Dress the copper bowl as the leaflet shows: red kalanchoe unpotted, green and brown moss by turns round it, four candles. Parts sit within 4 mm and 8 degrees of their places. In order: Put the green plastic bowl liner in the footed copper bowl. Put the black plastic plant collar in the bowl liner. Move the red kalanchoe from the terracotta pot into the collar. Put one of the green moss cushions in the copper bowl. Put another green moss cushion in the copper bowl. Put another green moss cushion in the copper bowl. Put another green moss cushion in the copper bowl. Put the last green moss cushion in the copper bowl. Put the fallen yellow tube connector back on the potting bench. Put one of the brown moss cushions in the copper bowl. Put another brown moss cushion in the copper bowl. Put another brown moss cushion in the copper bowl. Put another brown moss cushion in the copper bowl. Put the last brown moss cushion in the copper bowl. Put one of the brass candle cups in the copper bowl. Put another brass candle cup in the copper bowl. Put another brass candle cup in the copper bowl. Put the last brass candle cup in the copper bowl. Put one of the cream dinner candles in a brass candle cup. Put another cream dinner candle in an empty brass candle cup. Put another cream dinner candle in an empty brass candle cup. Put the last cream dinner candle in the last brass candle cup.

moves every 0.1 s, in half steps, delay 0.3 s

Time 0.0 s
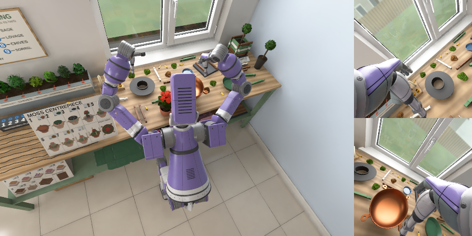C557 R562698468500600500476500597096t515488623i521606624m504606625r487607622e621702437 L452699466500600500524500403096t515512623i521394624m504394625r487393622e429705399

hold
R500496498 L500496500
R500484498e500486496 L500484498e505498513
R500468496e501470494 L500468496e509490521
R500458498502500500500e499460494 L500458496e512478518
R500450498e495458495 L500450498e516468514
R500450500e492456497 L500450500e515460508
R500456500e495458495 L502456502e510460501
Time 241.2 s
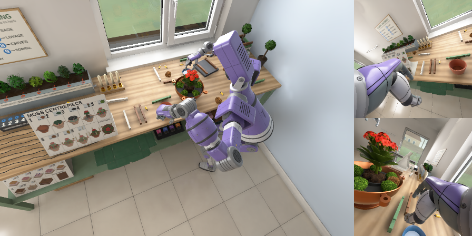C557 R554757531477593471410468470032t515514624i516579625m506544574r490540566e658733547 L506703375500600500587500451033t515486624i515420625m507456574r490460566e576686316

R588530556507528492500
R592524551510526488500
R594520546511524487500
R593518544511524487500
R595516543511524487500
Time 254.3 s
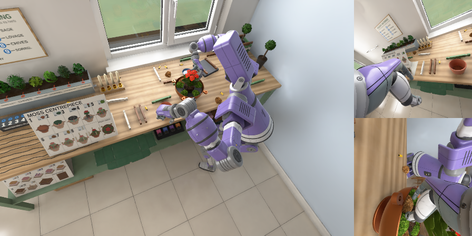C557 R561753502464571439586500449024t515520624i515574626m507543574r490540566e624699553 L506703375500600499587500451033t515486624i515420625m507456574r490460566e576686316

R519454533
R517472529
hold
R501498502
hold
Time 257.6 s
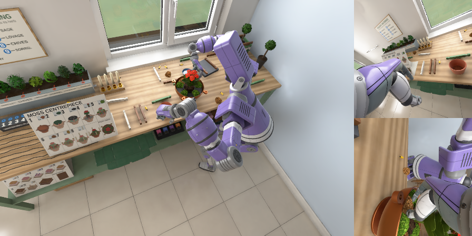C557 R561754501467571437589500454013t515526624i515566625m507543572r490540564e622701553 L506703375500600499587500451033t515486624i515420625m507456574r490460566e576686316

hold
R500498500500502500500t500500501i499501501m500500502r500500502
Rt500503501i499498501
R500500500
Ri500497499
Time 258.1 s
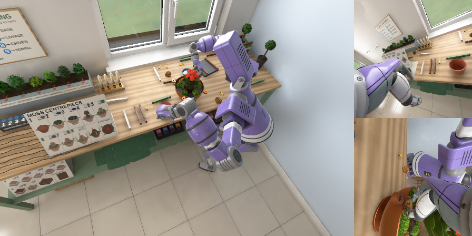C557 R561754501464571439586500449012t515527624i516565625m507543572r490540564e624701553 L506703375500600499587500451033t515486624i515420625m507456574r490460566e576686316

R500500500t500501499r500500499
Rt500499499i500501499
Rt500496500i500505501r500500501
Rt500495500i500506500r500500501
Ri500505500
hold
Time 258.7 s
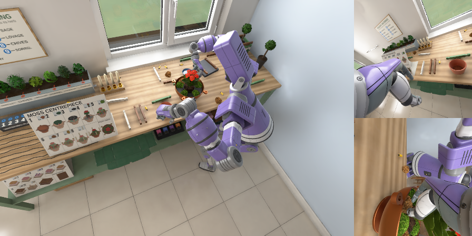C557 R561754501464571439586500449009t515529624i515563625m507543574r490540565e625701554 L506703375500600499587500451033t515486624i515420625m507456574r490460566e576686316

R502492504
R509468513
R515448524
R517448529
R516462526
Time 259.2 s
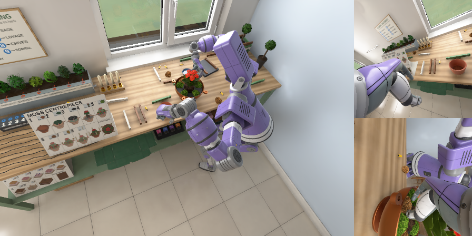C557 R562752502464571439586500449017t515525624i515569625m507543574r490540566e625701554 L506703375500600499587500451033t515486624i515420625m507456574r490460566e576686316

R509482513
R502494504
hold
R500500500
R502500499500502500500t500497500i499502500
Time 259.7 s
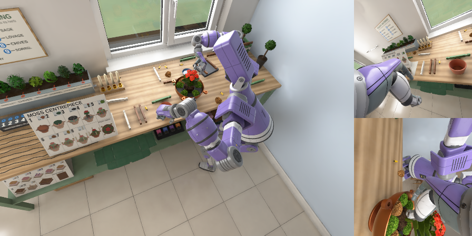C557 R565742508464571439586500449017t515525624i515569625m507543574r490540566e631699554 L506703375500600499587500451033t515486624i515420625m507456574r490460566e576686316

R507500492503512496500
R514500484506522495500i500502500
R518498477505528493500
R519498476507530492500
R521498475507530492500
R521498475507530492500
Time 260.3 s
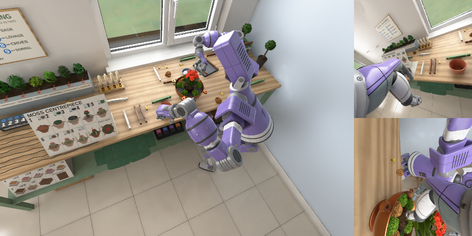C557 R566742506461573444581499442020t515522624i515571625m507543574r490540566e635700554 L506703375500600499587500451033t515486624i515420625m507456574r490460566e576686316

R521498475507530492500
R519500476507532492500
R518498475507532492500
R518498477505528493500
R515498481503522494500
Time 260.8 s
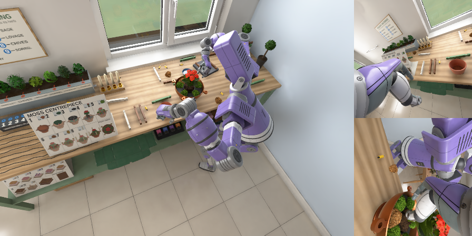C557 R572742500453580462561499421020t515522624i515571625m507543574r490540566e647703554 L506703375500600499587500451033t515486624i515420625m507456574r490460566e576686316

R511500487502516495500
R505500493
hold
R498500501500500500500
hold
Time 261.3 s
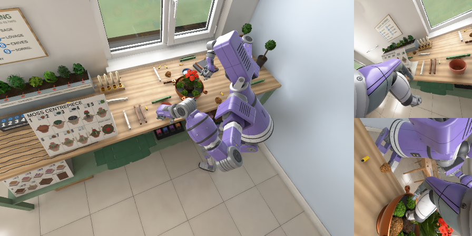C557 R576742495451584478541500409021t515522624i515571625m507543574r490540566e654706552 L506703375500600499587500451033t515486624i515420625m507456574r490460566e576686316

R497506499
R486524494502496499500
R477538491
R479538491500496500500
R486530494
R492524497
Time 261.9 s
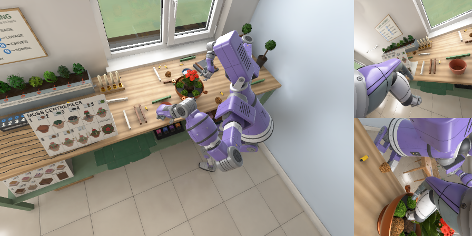C557 R575744494451585478541500409021t515522624i515571625m507543574r490540566e652705553 L506703375500600499587500451033t515486624i515420625m507456574r490460566e576686316

R495522498
R496520497
R496516497
R497510499
hold
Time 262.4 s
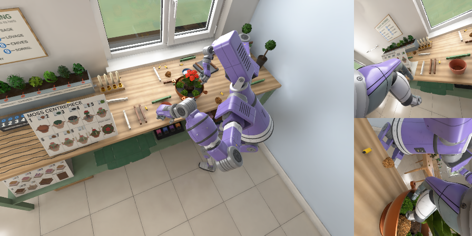C557 R571753493452585478542500409021t515522624i515571625m507543574r490540566e647704554 L506703375500600499587500451033t515486624i515420625m507456574r490460566e576686316

R500500500
hold
Rt501504500i500498500
Ri500496500
Rt501504500
Rt500499500i500499500
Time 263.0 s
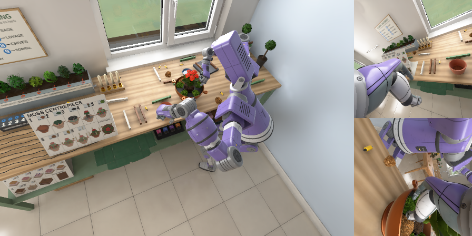C557 R570755493452585478542500409021t515522624i515571625m507543574r490540566e646704554 L506703375500600499587500451033t515486624i515420625m507456574r490460566e576686316

Rt500501500r500500499
Rm500500499
Rm500500498r500500498
hold
Ri500499500
R499498498
R496498497500502500500
R496498497
R496498497500502500500t500501500i500499500
R496498497500502500500t500499500i499500500m500500502r500500502
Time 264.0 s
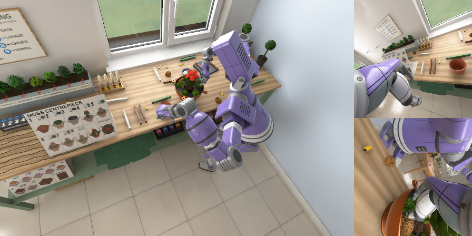C557 R570755492452585478542500409017t515525624i515570625m507543572r490540564e646704554 L506703375500600499587500451033t515486624i515420625m507456574r490460566e576686316

R497498499500502500500t500504500i500496500
hold
Rt500504500i500495500
Rt500501500i500498500r500500499
Rt500501500m500500499
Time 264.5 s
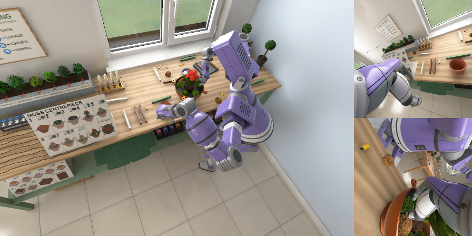C557 R569754492451585479540500409015t515525624i515569625m507543573r490540565e645703554 L506703375500600499587500451033t515486624i515420625m507456574r490460566e576686316

hold
Rt500499500i500501500
Rt500496500i500503500m499500501r500500501
Rt500495500i500504500
hold
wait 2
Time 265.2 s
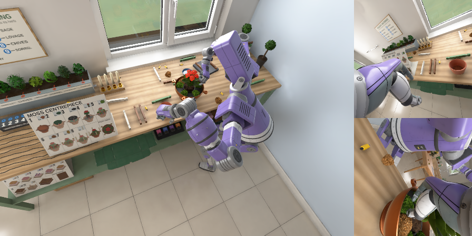C557 R569754492451585479540500408014t515526624i515567626m506543574r490540565e645703554 L506703375500600499587500451033t515486624i515420625m507456574r490460566e576686316

hold
R505486502
R517460507
R526446511
R532448513
R526464511
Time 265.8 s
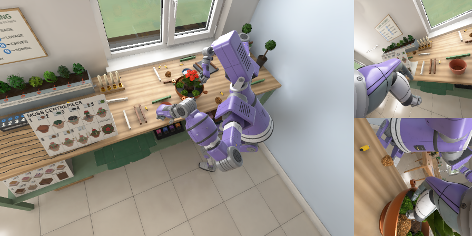C557 R570752492452585479540500408018t515523624i515569626m506543574r490540566e646704554 L506703375500600499587500451033t515486624i515420625m507456574r490460566e576686316

R513484504
R503498501
hold
hold
R485518497500498500500i500501500
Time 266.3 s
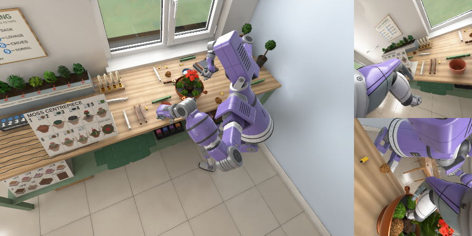C557 R576742495451585479540500408018t515523624i515570626m506543574r490540566e654706552 L506703375500600499587500451033t515486624i515420625m507456574r490460566e576686316

R474536493500496500500
R474538493
R482530496500498500500
R491522496500498500500
R494522497
R495520498
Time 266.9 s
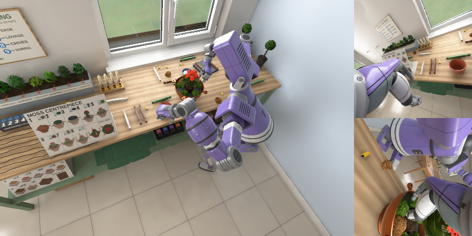C557 R572748494452585478542500409019t515523624i515570626m506543574r490540566e649704553 L506703375500600499587500451033t515486624i515420625m507456574r490460566e576686316

R495518498
R497512499
hold
hold
hold
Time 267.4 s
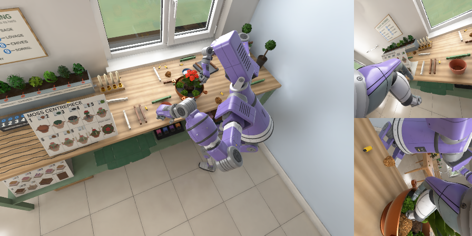C557 R570754493452585477543500410019t515523624i515570626m506543574r490540566e645703554 L506703375500600499587500451033t515486624i515420625m507456574r490460566e576686316

Rt500505500
hold
Rt500505500i500499500
Rt500501500i500497500
Rm500500499r500500499
Rt500501499i500496499
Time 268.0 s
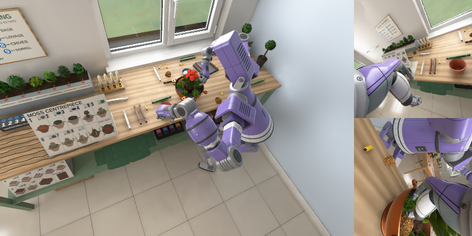C557 R570755493452585477543500410015t515527625i515571626m506543574r490540566e645703554 L506703375500600499587500451033t515486624i515420625m507456574r490460566e576686316

Rm500500498r500500498
R499498498500502500500i500498499
R500498496
R499498494500502500500
R498498496500504500500
R498498496
R501498497500502500500
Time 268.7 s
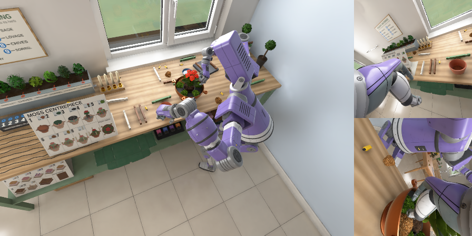C557 R570754492452585478542500409013t515527624i516568625m506543572r490540564e645703554 L506703375500600499587500451033t515486624i515420625m507456574r490460566e576686316

Rt500500501i499500501m500500502r500500502
Rt500502501i499498501
Ri500497500
Ri500498499
Rt500500499
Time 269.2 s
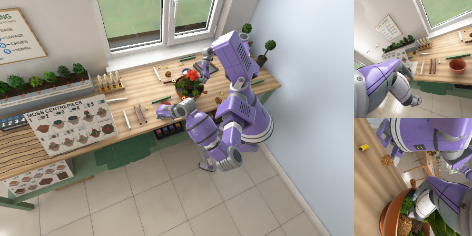C557 R569754492452585479540500408013t515528624i515568625m506543572r490540564e645703554 L506703375500600499587500451033t515486624i515420625m507456574r490460566e576686316

Rt500497500i500502500
Rt500495500i500504501
hold
hold
hold
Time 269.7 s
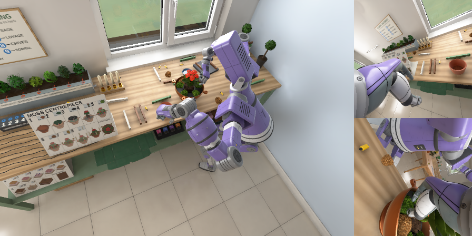C557 R569754492452585479540500408012t515528624i515566625m506543574r490540566e645703554 L506703375500600499587500451033t515486624i515420625m507456574r490460566e576686316

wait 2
R508480503
R520454508
R529446512
R532454513
R523472510
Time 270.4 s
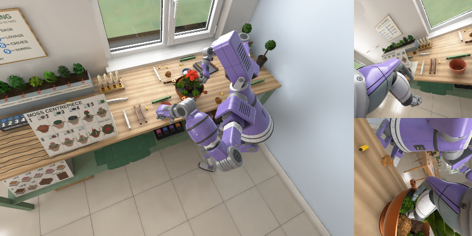C557 R570752492452585479540500408017t515525625i515569626m506543574r490540566e646703554 L506703375500600499587500451033t515486624i515420625m507456574r490460566e576686316

R509490504
hold
hold
R526486511t500498500i499502500
R550472523500502500500t500492500i499508500
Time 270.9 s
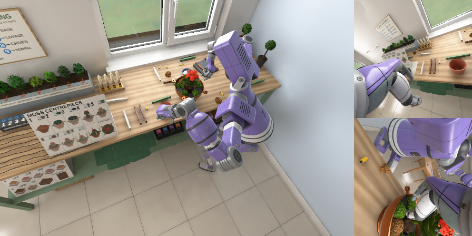C557 R576742495451585479540500408017t515525625i515569626m506543574r490540566e654706552 L506703375500600499587500451033t515486624i515420625m507456574r490460566e576686316

R539466527500512500500t500489500i500511500
R508470525501522497500
R481472524502530495500
R465474523499534494500
R460476523500536496500
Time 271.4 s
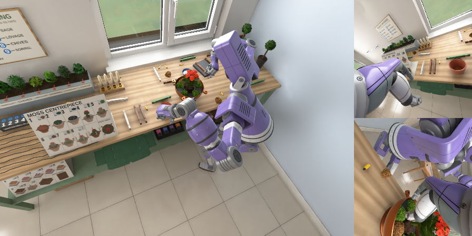C557 R583737499450585481536500407026t515518625i515576626m506543574r490540566e662712550 L506703375500600499587500451033t515486624i515420625m507456574r490460566e576686316

R458476524500536496500
R459480521500536496500
R459486521498536496500
R457492522498538496500
R458496524498538496500
